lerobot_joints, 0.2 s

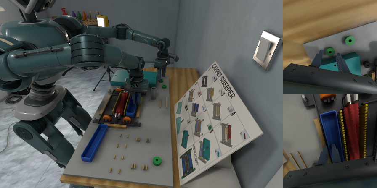R joints 104 5 -121 87 -72 62 -17, 444 12 44, -1 0 -100, -100 0 1, 14. L joints 81 42 -87 70 -95 85 -1, 564 293 48, 0 0 -100, -50 -87 0, 42. Torso joints 397. Base. Camera 553 -662 543, -10 83 -55, 99 12 0
{"right_j1.pos": 104.0, "right_j2.pos": 5.1, "right_j3.pos": -120.9, "right_j4.pos": 87.3, "right_j5.pos": -72.0, "right_j6.pos": 62.5, "right_j7.pos": -16.6, "right_grip.pos": 12, "left_j1.pos": 81.2, "left_j2.pos": 41.6, "left_j3.pos": -87.4, "left_j4.pos": 70.4, "left_j5.pos": -95.1, "left_j6.pos": 84.7, "left_j7.pos": -1.1, "left_grip.pos": 39, "t1.pos": 396.9, "forward.pos": 0.0, "left.pos": 0.0, "turn_left.pos": 0.0}

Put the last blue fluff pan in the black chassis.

{"right_j1.pos": 107.0, "right_j2.pos": 6.4, "right_j3.pos": -120.4, "right_j4.pos": 89.3, "right_j5.pos": -70.0, "right_j6.pos": 63.4, "right_j7.pos": -16.9, "right_grip.pos": 12, "left_j1.pos": 81.1, "left_j2.pos": 41.6, "left_j3.pos": -87.4, "left_j4.pos": 70.5, "left_j5.pos": -95.2, "left_j6.pos": 84.6, "left_j7.pos": -1.0, "left_grip.pos": 39, "t1.pos": 398.1, "forward.pos": 0.0, "left.pos": 0.0, "turn_left.pos": 0.0}
